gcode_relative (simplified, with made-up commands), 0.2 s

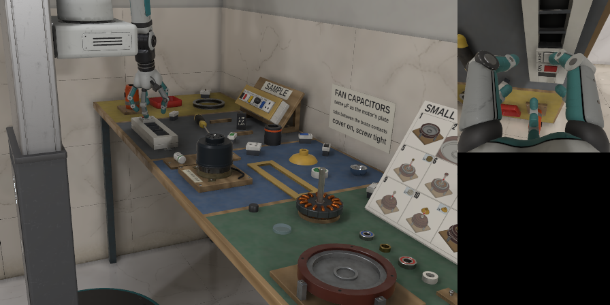R 339 359 84, 14 18 -97, -57 82 7, 88, tips 0 -52 147, 51 -16 149, 31 42 146, -30 42 146, -50 -16 147. Base. Camera -216 -1415 544, 42 85 -32, 90 -43 2

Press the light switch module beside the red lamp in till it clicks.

G91 G1 X2.2 Y-3.4 Z29.9 A2.9 B-2.3 C-0.9 S84.5
M100 (thumb) 0.0 3.7 0.1
M100 (index) -16.3 5.2 -1.8
M100 (middle) -2.2 -1.9 0.0
M100 (ring) 2.2 -3.1 0.0
M100 (little) 2.7 0.9 0.0
M100 (base) 0.3 0.3 0.0
